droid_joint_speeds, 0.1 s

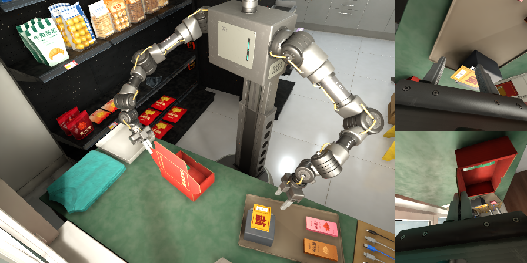R joints 68 20 -95 51 -50 27 28, 605 -119 185, -5 63 -78, -100 -9 0, 2. L joints -17 55 1 101 -61 -25 44, 336 479 123, 25 -18 -95, 63 78 2, 62. Torso joints 929. Base. Camera 931 678 1073, -45 -57 -69, -74 67 -6

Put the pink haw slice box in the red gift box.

[0.00, 0.00, 0.00, 0.00, 0.00, 0.00, 0.00, 1.00, -0.31, 0.32, 0.16, -0.52, 0.09, 0.65, -0.79, 0.44, 0.000, 0.000, 0.000, 0.00]
